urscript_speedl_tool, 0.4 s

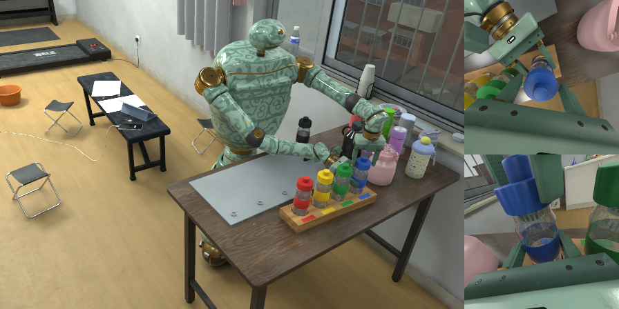R 587 998 1415, 74 21 -64, -65 1 -76, 60. L 586 910 1418, 0 100 0, 100 0 1, 73. Base. Camera 1840, 3 54 84, 100 -6 0

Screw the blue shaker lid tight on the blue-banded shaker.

speedl(in_tool([0.000, 0.000, 0.000, 0.00, 0.00, 0.00]), a=5) # right
rq_move(139) # right
speedl(in_tool([-0.002, 0.000, 0.002, -0.01, 0.00, -1.28]), a=5) # left
rq_move(87) # left
set_base([0.000, 0.000, 0.000])
